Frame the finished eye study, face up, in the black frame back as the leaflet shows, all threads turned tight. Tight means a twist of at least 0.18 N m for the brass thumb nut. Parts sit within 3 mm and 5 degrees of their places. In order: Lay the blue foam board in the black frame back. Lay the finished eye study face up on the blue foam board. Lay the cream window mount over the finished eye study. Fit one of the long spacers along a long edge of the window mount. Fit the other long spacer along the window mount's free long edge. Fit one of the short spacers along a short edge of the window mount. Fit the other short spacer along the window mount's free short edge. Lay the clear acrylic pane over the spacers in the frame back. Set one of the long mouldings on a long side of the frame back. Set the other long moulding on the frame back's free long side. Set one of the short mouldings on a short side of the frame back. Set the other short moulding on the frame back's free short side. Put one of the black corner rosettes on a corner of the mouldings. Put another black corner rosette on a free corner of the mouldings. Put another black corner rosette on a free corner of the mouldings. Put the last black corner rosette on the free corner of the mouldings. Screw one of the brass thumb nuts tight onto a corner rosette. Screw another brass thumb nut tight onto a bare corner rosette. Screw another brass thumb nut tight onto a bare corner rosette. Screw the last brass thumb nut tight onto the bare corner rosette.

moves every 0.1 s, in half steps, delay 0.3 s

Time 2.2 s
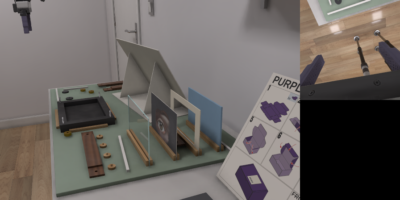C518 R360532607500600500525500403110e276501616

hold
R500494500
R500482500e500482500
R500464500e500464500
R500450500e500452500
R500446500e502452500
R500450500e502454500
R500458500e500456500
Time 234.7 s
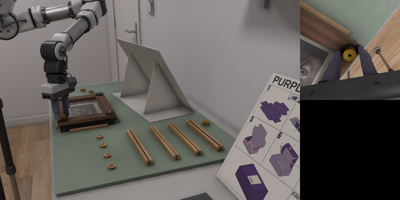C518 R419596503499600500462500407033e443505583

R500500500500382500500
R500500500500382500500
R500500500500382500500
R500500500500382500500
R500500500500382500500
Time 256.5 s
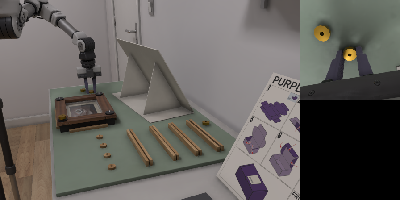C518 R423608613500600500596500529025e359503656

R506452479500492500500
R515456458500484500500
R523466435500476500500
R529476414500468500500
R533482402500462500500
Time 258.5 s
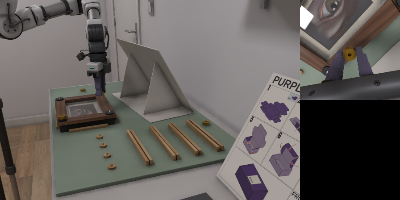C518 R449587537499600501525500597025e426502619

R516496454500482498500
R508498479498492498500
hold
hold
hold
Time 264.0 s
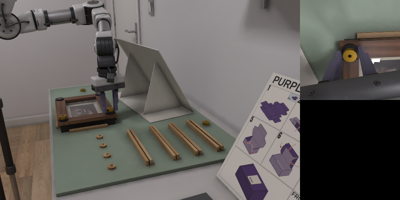C518 R459597516500600499416499446032e439513600

R500500500500382500500
R500500500500382500500
R500500500500382500500
R500500500500382500500
R500500500500382500500e499504504
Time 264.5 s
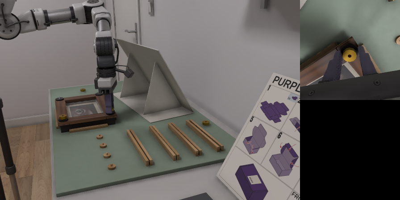C518 R459597516500600500504500400032e439512599

R500500500500382500500
R500500500500382500500
R500500500500382500500
R500500500500382500500
R500500500500382500500
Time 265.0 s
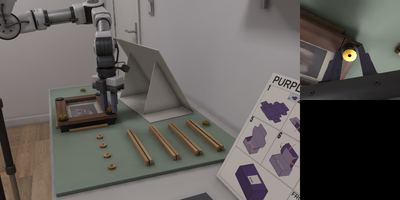C518 R459597516500600501588500453032e439512599

R500500500500382500500
R500500500500382500500
R500500500500382498500
R500500500500382498500
R500500500500382500500
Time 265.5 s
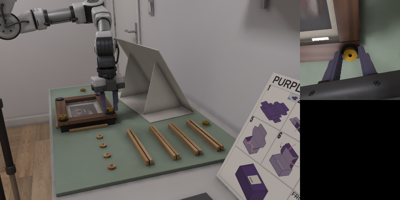C518 R459597516499600501585500552032e439511598

R500500500500382500500e499504504
R500500500500382500500
R500500500500382500500
R500500500500382500500
R500500500500382500500
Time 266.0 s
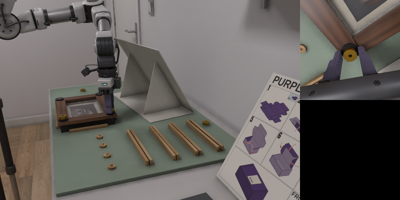C518 R459597516499600501498499600032e439510598

R500500500500382500492
R500500500500382500500
R500500500500398500500
R500500500500476500500
R500500500500560500500
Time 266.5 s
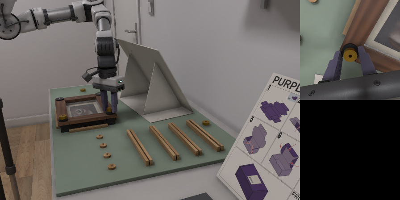C518 R459597516499600500412499548032e439510598

R500500500500606500492
R500500500500616500500
R500500500500618500492
R502500500500620500500
R502500500500618500500
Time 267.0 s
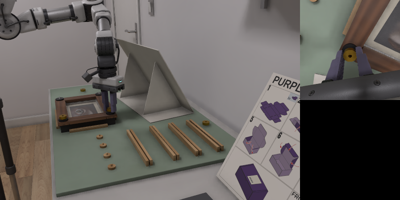C518 R459597516499600500423499564024e439509598

R502500500500618500500
R500500500500618500500
R500500500500618500500
R500500500500618500500
R500500500500618500500
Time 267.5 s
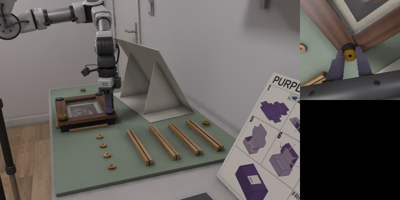C518 R459597516499600501517499599023e439510598

R500500498500618500500
R500500498500618500500
R500500498500618500500
R500500500500618500500
R500500500500618500500
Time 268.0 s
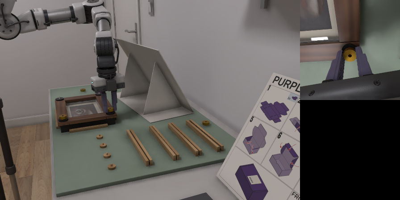C518 R459597516500600501594500535023e439511599

R500500500500618500500
R500500498500618502500
R500500498500618502500
R500500498500618500500
R500500500500618500500
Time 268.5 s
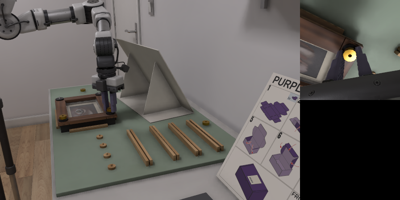C518 R459597516501600500578500437023e439512599

R500500500500618500500
R500500498500618500500
R500500498500618500500
R500500498500618500500
R500500500500618500500
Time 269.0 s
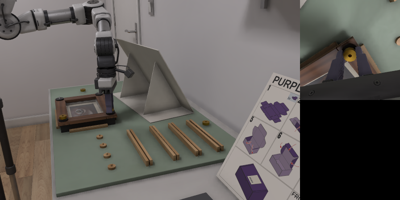C518 R459597516500600500485500401023e439512599

R500498500500612500510
R500498500500572500500
R500498498500530500500
hold
R500500500
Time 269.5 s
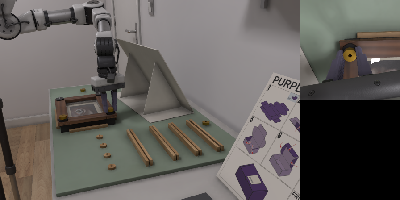C518 R459597516500600500409500459023e439513600

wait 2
R500500500500454500500
R500500500500406500500
R500500500500384500500
R500500500500382500500
R500500500500382500500
